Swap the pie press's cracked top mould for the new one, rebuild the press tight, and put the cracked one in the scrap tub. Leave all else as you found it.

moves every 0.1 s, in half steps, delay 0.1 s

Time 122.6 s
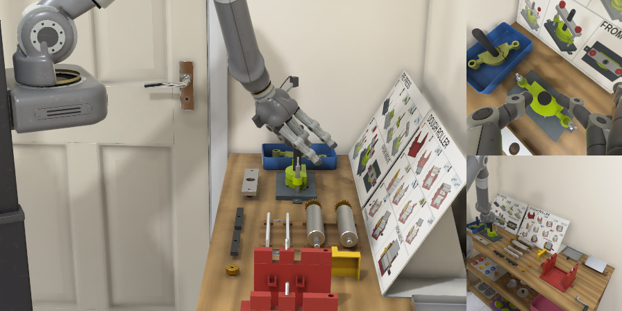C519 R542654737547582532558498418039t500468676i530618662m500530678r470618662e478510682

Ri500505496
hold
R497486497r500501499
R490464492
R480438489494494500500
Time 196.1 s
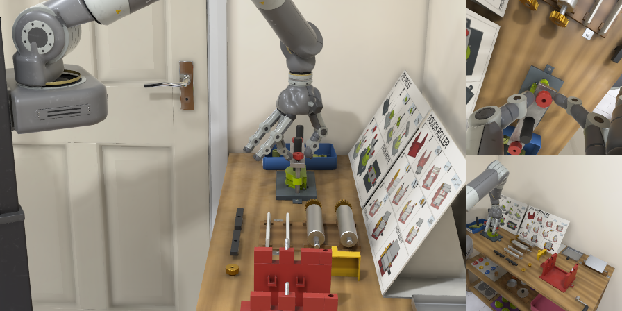C519 R542654720500600500407500463032t500471676i530622659m500526678r470625657e491527659

hold
R501500498500504500500t500502500i500502498m500497500
R500500500500506500500t500505500m500495500
R497500501500506500500m500495500
R500500500500504500500t500505500i500503497m500496500
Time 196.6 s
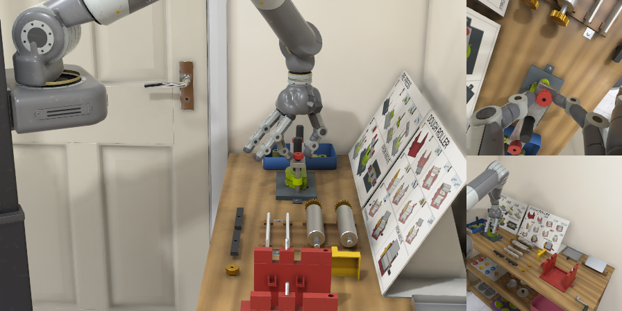C519 R542654721500600500406500466026t500474676i530621660m500523678r470625657e491527659

R500500500500506500500t500502499i500503497m500496498r500499501
R500500500500516500500t500506498i500500499m500490496r500495505
R498500499500548500500t500510496i500496503m500483493r500493506e492484523
R498500499500582500500i500494505r500493506e481464557
R500500500500600500500t500511496i500494504m500483494r500492506e476460570
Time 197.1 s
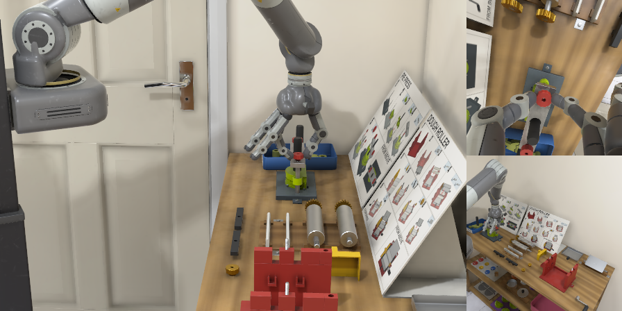C519 R542655721500600500400500502022t500475675i530614666m500521677r470619662e489523665

R500498500500604500500i500496503m500484495r500492506
R501498498500606500500i500496502r500492506
R501498498500606500500i500494504r500492505
R500498500500606500500i500496503m500483494r500492505
R500498500500608500500t500510497i500494503r500493504
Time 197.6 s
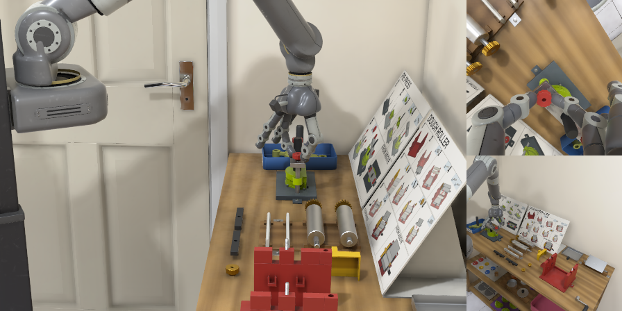C519 R542655721500600500450500587022t500476675i530607671m500521678r470607670e485518676

R501498498500610500500i500498501r500493504
R501500498498610499500
R499500497498610499500i500497502r500495502
R499498497500610500500
R499498497500610500500i500497501r500497501
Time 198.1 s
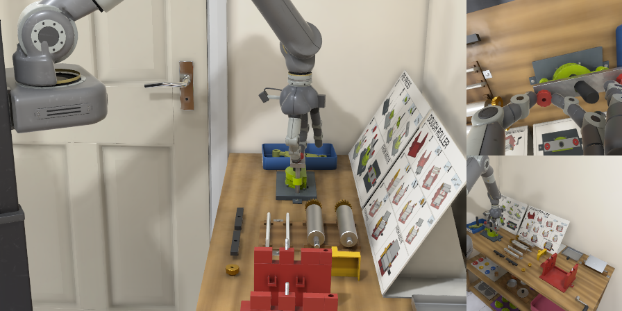C519 R542655721500600500552500585022t500476675i530602674m500521678r470598675e481515686

R499500497500610500500r500496502
R499500497500610500500
R498500499500610500500i500496501
R498500499500610500500
R498500499500610500500i500494502
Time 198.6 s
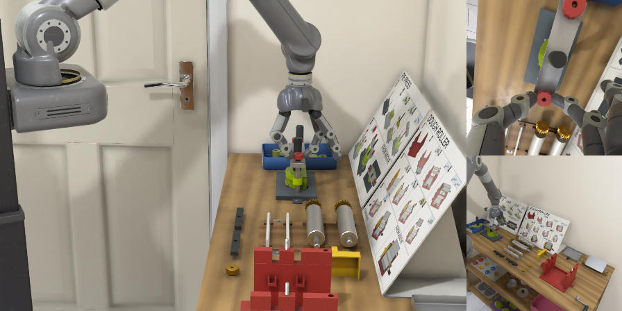C519 R542655721500600500600500495022t500476675i530597675m500521678r470594677e477515697

R498500499499610502500
R498500499499610502500
R498500499498610499500
R498498499498610499500
R497500501500610500500
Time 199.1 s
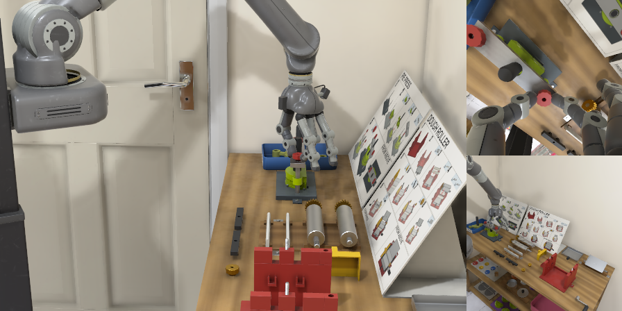C519 R542655721500600500544500410022t500476675i530594676m500521678r470594677e471518709

R497500501500610500500
R497498501500610500500
R497500501500610500500
R497500501498608499500
R500500500498608499500
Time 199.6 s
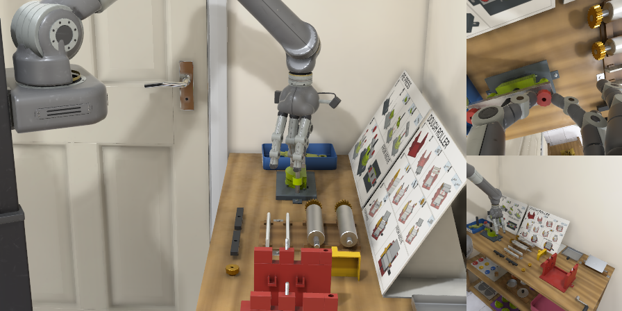C519 R542655721500600500442500418021t500476675i530594676m500521678r470594677e466523720

R500500500501610498500
R499500502501610498500
R500498500500610500500
R500500500500610500500
R500500500500580500500
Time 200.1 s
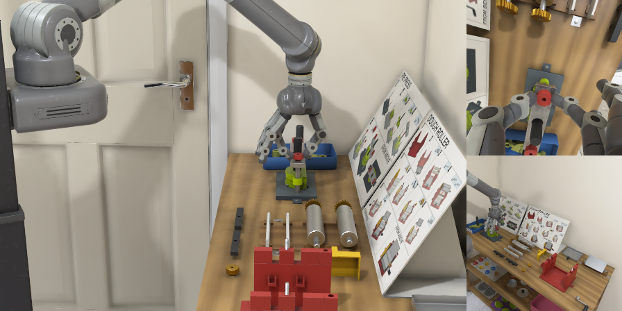C519 R542655721500600500401500512021t500476675i530594676m500521678r470594677e460532731

R500498500500534500500
hold
R501500498500500500500
Rm500484494
R500498500t500505499m500492498
R500498500498496499500t500499500m500500501
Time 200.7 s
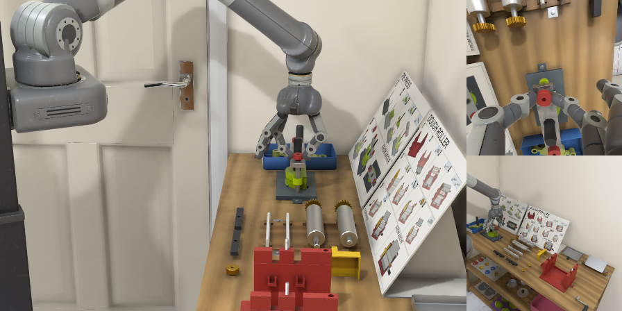C519 R542655721500600500404500527022t500476676i530594676m500521678r470594677e459533732

R500498500498492499500t500498500m500502500
R500500500500488500500t500497500m500502500
R501498498502462501500t500497500m500503499
R501496498500420500500i500504498m500503500r500504498
R500494500500396500500
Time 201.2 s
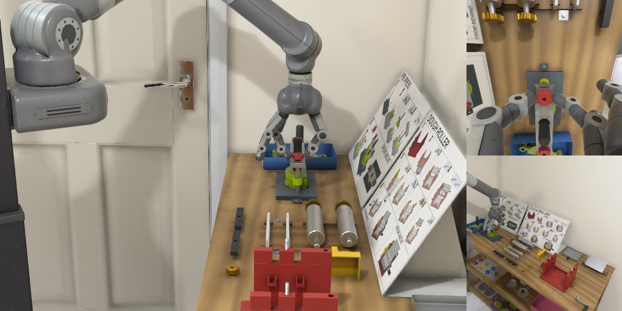C519 R542654720500600500400500492030t500472676i530595675m500525678r470595676e461530729

R498494499500390500500i500511495m500502500r500511494
R500494500500390500500i500518491r500517490
R500496500500390500500i500516491r500516490
R500498500500390500500i500515489r500516489
R500500500500390500500i500511491r500512491
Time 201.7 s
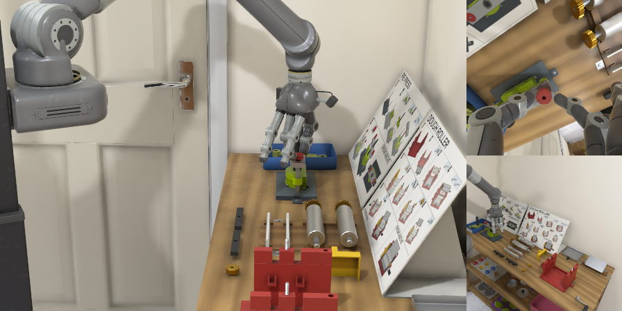C519 R542653721501600500459500409032t500471676i530615665m500527678r470615665e466521719

R500500500499390502500i500509493r500509493
R498498499499390502500i500505496r500505496
R500500500502390501500i500502498
R500500500502392501500r500502499
R501500498500392500500i500501499
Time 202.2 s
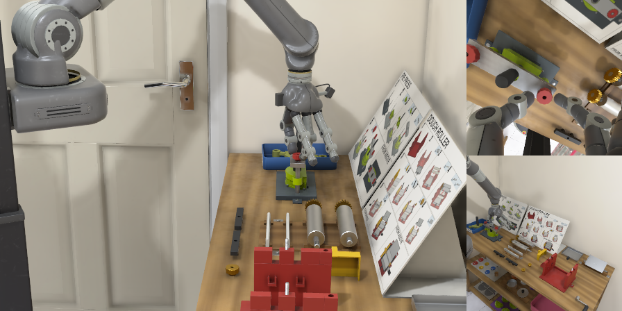C519 R542653721500600500560500420032t500471676i530624658m500527678r470624657e471516707

R500498500500390500500
R498498499499390502500
R498500499499392502500r500501499
R500502500500392500500
R500500500500390500500
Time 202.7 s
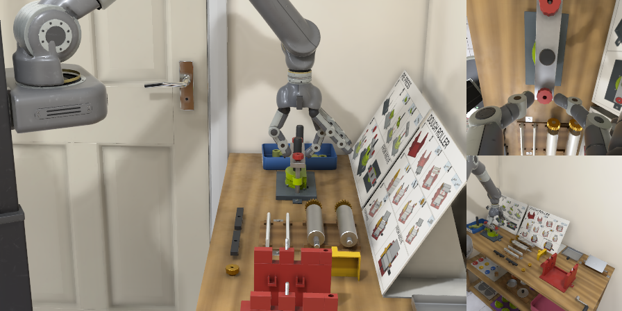C519 R542653721501600500599500515032t500471676i530625657m500527678r470623658e476514696

R500498500499390502500
R501500498499390502500
R501502498502390501500
R500500500502392501500
R500498500500392500500
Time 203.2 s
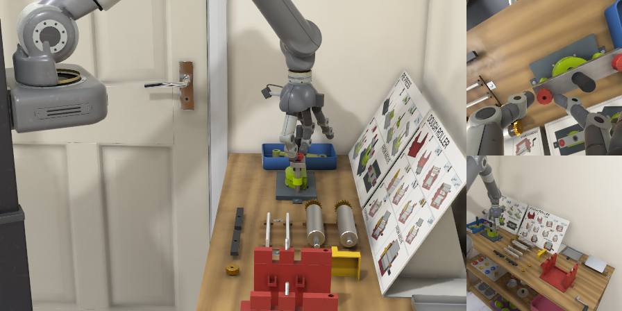C519 R542653720500600500534500594032t500471676i530625657m500527678r470623658e481515685

R500500500500390500500
R498502499499390502500
R500500500499390502500
R500500500500392500500
R500502500500394500500
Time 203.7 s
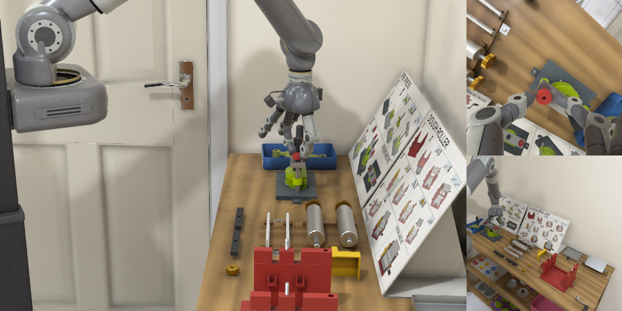C519 R542653720500600500434500575032t500471676i530625657m500527678r470623658e485517675

R500504500500396500500
R500504500500396500500
R500504500500396500500e515520463
R498506499500396500500e525540437
R500506500502414501500e525546430
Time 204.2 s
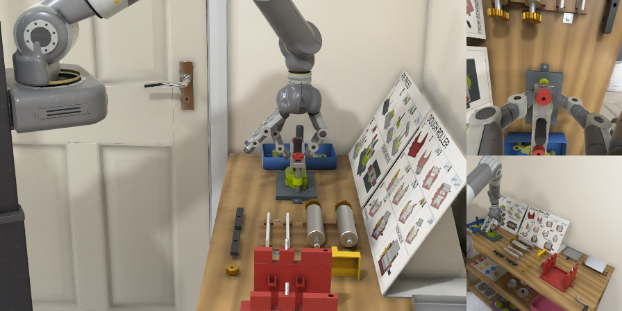C519 R542654721500600499401500483032t500471676i530625657m500527678r470623658e490524664

R503502499502454501500
Re504508489
hold
hold
R501500498500504500500t500505500m500495500
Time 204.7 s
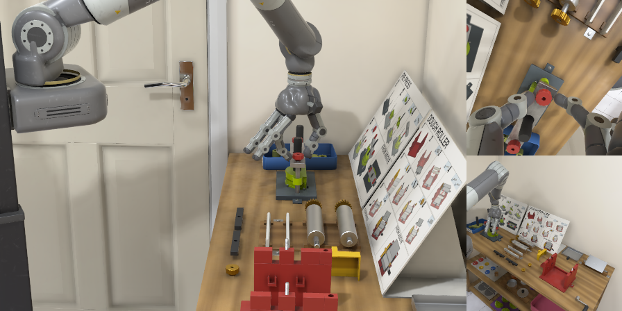C519 R542655721500600500407500463032t500471676i530625657m500527678r470623658e492527659

R500500500
R499500502500504500500t500505500m500495500
R500500500500506500500t500501499m500498499r500501499
R500500500500508500500t500505498i500496504m500492497r500499501
R498500499500514500500t500509496i500493506m500486494r500495504
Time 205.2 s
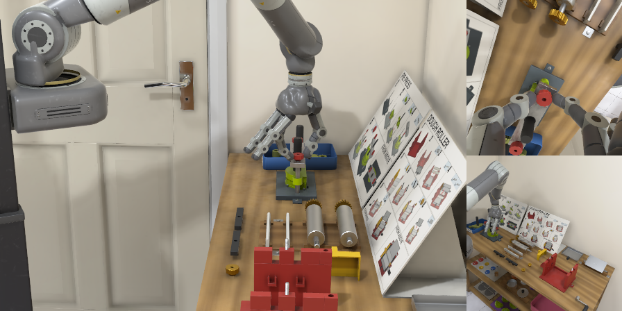C519 R542655721500600500405500468024t500475676i530624657m500522678r470623659e491527659

R498500499500548500500t500511496i500493506m500484494r500492507e493484521
R498500499500584500500t500512496i500492506r500491507e481464557
R500498500500600500500i500492506m500485495r500492506e475460570
R500498500498604499500i500492506r500492506
R500498500500604500500i500492505r500493505
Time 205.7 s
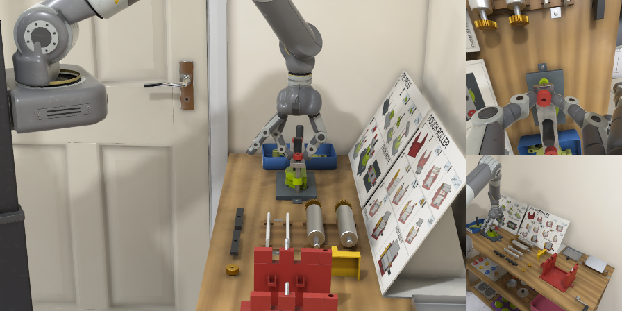C519 R542655721500600500409500542022t500476675i530612667m500521677r470611668e487520671

R501498498500604500500i500492505
R498498499500606500500t500510497i500492505r500499501
R500500500500608500500i500492505m500484494
R498498499500610500500
R498498499498610499500
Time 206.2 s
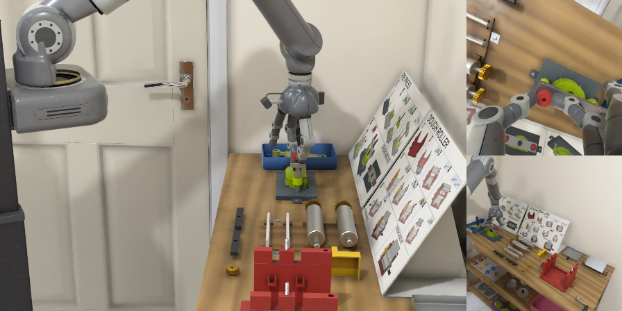C519 R542655721500600500490500600022t500476675i530601674m500521677r470607671e484517680

R500500500498610499500
R501498498500610500500
R499498497500610500500
R498500499500610500500
R498500499500610500500
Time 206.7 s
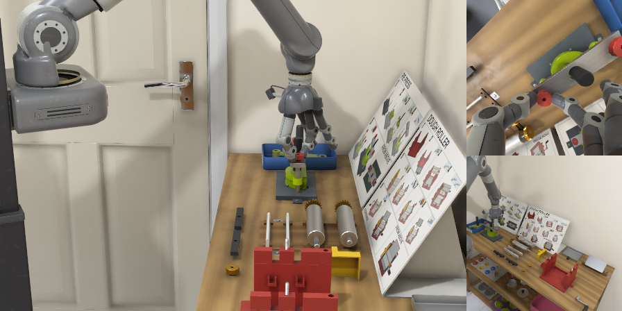C519 R542655721500600500583500556022t500476675i530599675m500521677r470607671e479515690

R499500497500610500500
R499500497500610500500
R498500499500610500500
R498500499500610500500
R498498499498610499500
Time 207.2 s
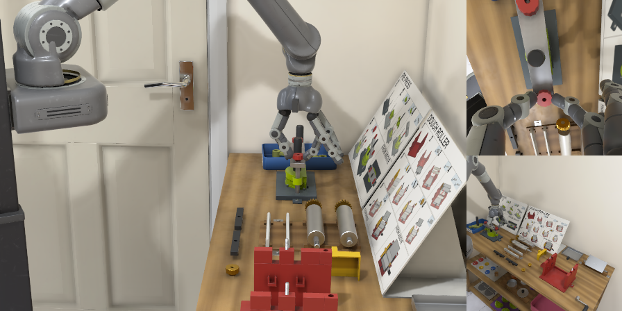C519 R542655721500600500589500454022t500476675i530599675m500521677r470607671e475516701

R498498499498610499500
R498500499500610500500
R498500499500610500500
R498500499500608500500
R498500499500608500500
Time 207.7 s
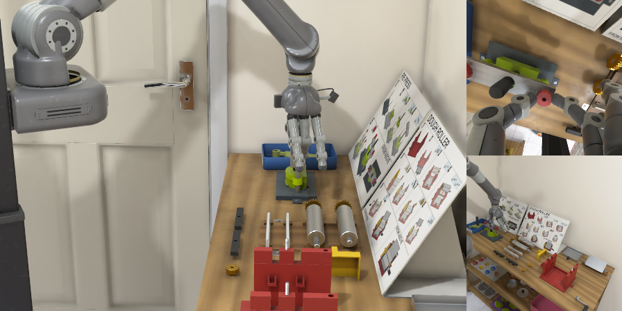C519 R542655721500600500503500400022t500476675i530599675m500521677r470607671e469520713

R498500499500610500500
R498500499498610499500
R498500499498610499500
R500498500500610500500
R498500499500610500500
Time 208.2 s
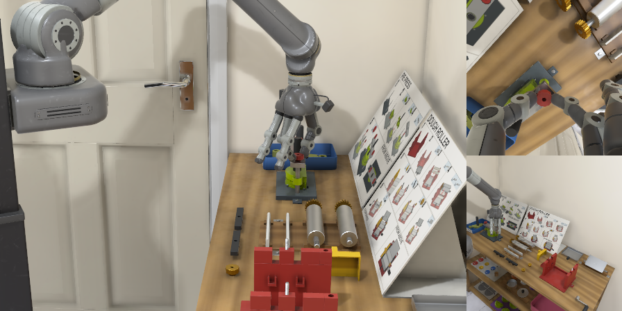C519 R542655721500600500413500450022t500476676i530599675m500521677r470607671e463526725

R498500499500610500500
R500498500498608499500
R500498500498580499500
R500500500500534500500
hold
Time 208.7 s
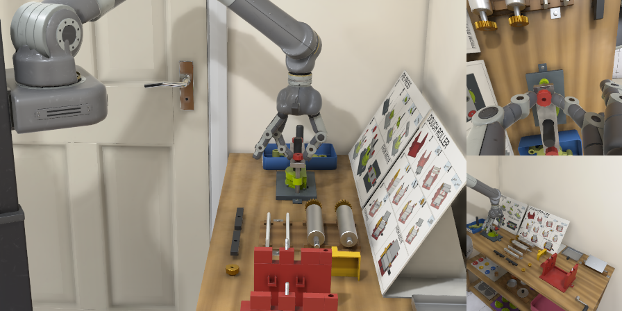C519 R542655721500600500404500527022t500476676i530599675m500521677r470607671e459534733

R500498500500500500500
hold
Rm500485495r500501499
R500498500500498500500t500505498m500493498r500501500
R500498500500496500500t500499500m500501500
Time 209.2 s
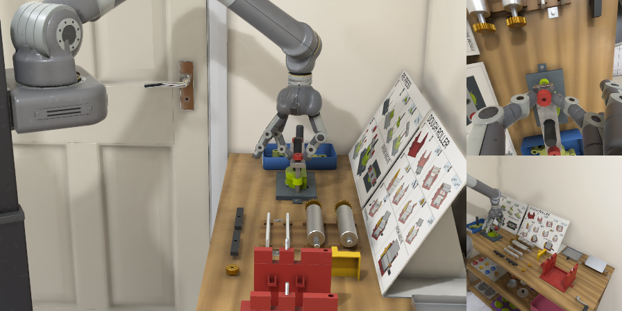C519 R542655721500600500404500526022t500476676i530599675m500521677r470605672e459534733

R500498500500494500500t500498500m500501500r500501499
R500498500500490500500t500497500m500502500
R500498500500460500500t500497500m500502500
R499496497500418500500
R499494497500392500500
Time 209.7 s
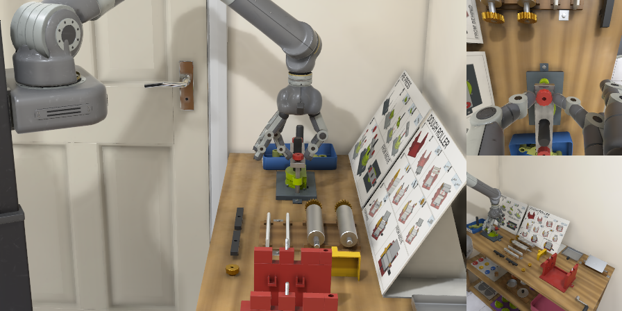C519 R542655721500600500400500492029t500472676i530599675m500525678r470606671e460530730

R501494498500386500500i500511493m500501500r500509494
R500494500500386500500t500499500i500514491m500502500r500513491
R500496500500386500500i500515490r500512491
R500498500502386501500i500515489r500507494
R500500500501386503500i500512491r500505496
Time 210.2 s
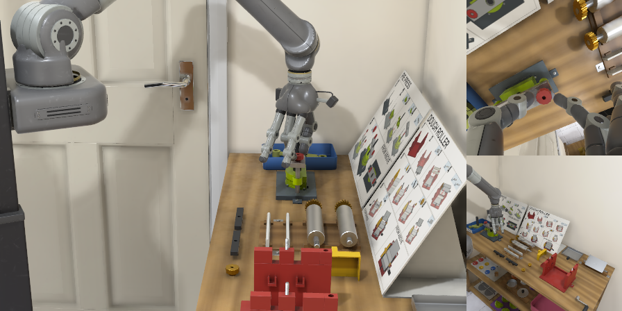C519 R542653720500600500463500407032t500471676i530616664m500526678r470617663e466521718

R500500500499386502500i500508493r500508493
R500500500500386500500i500504496
R500498500500386500500r500505496e524480449
R498498499500388500500
R501500498502388501500
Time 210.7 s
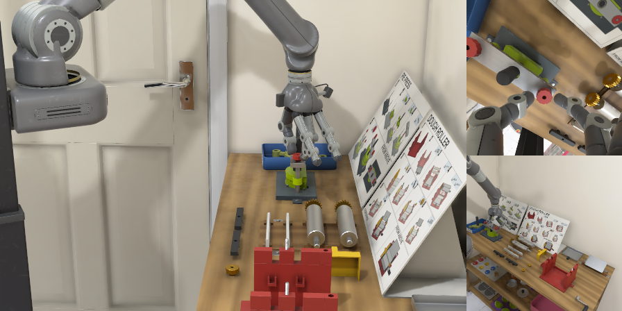C519 R542653720501600499567499426032t500471676i530624657m500527678r470624658e472516705

R500500500501386503500
R500500500499388502500
R500500500500388500500
R498500499500386500500
R499500497500386500500
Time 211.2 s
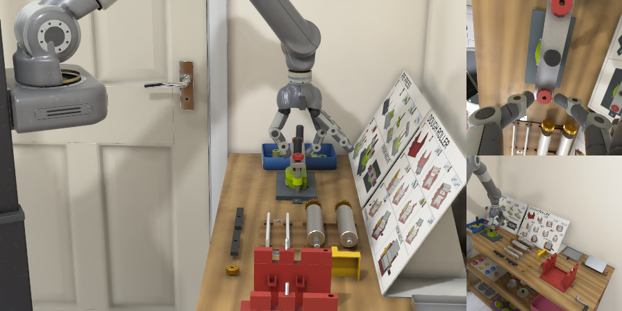C519 R542653721500600500596500527032t500471676i530624657m500527678r470625657e477514694

R501500498499388502500
R500500500499388502500
R500500500502386501500
R500500500502386501500
R500500500500390500500
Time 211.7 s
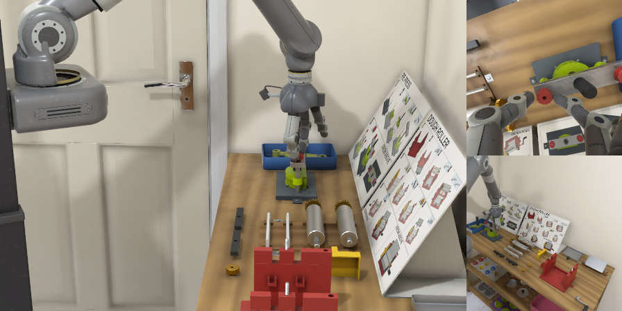C519 R542653720500600500518500598032t500471676i530624657m500527678r470625657e482515682

R500500500500392500500
R500500500500392500500
R501500498500392500500
R500502500499394502500
R499506502500394500500
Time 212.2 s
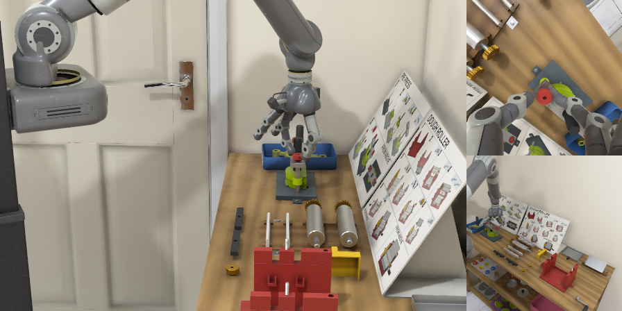C519 R542654720500600500424500565032t500471676i530624657m500527678r470625657e486518673

R500506500500394500500e516520465
R498506499500392500500e525538437
R500506500500404500500e530550424
R503502499500446500500
R502500501
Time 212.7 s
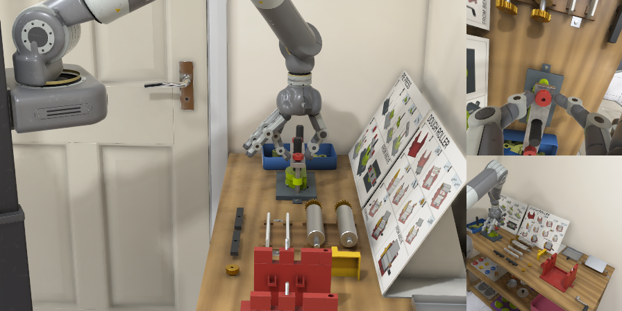C519 R542655720500600500401500484032t500471676i530624657m500527678r470625657e492527659

hold
hold
Rt500505500m500495500
R500500500500504500500
R500500500500506500500t500505500
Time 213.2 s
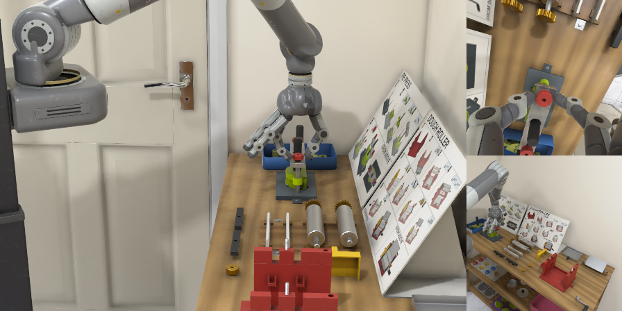C519 R542655721500600500401500485026t500474676i530624657m500524678r470625657e492527660

R500500500500506500500t500505500m500495500
R498500499500506500500t500505499i500500501m500493498r500499500
R498500499500516500500t500516494i500496504m500476490r500496504
R498502499500554500500t500526488i500493506m500462480r500493506e485474537
R498500499500592500500t500529486i500493506m500458477r500492506e471454581
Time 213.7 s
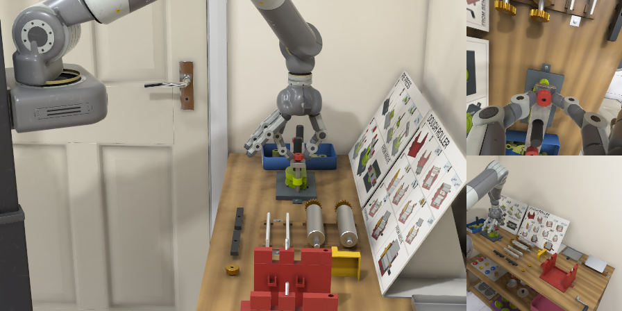C519 R542655720500600500400500507021t500476676i530621660m500520677r470621660e490524663

R500498500500608500500t500529486i500492506m500458477r500492506e469458578
R500498500500612500500i500492506r500492506
R500496500500610500500i500492506r500492505
R500496500498608499500i500492505r500492505
R500498500498610499500i500492505r500492505
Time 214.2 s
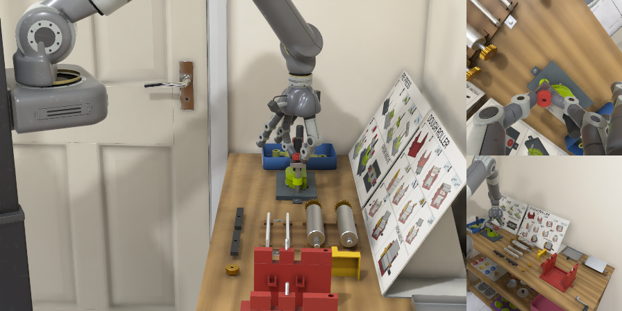C519 R542655721500600500457500590020t500477675i530610669m500520677r470608669e485518678

R500498500500612500500i500492505r500492505
R501496498500612500500i500492505r500492505
R501496498498612499500r500493504
R501498498498614499500
R499498497498614499500
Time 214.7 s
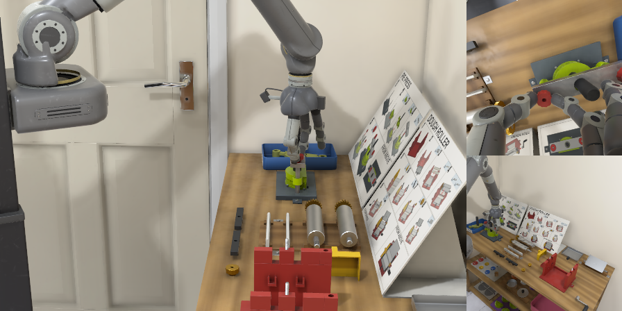C519 R542655721500600500560500580020t500477675i530600675m500520677r470598675e481516689

R499496497500612500500
R499496497500612500500
R499498497498614499500
R499498497498614499500
R499496497500614500500
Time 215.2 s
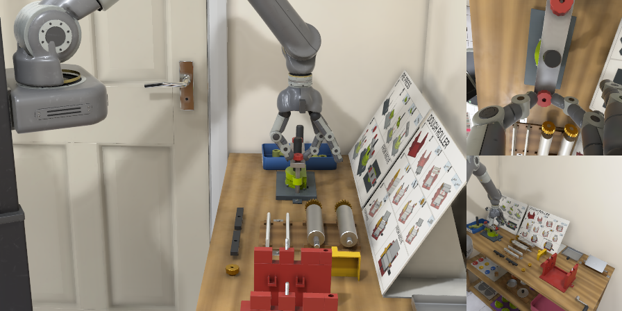C519 R542655721500600500598500482020t500477675i530599675m500520677r470597676e475516700

R499496497500614500500
R499496497500612500500
R498496499500612500500
R498496499500612500500
R498496499500614500500
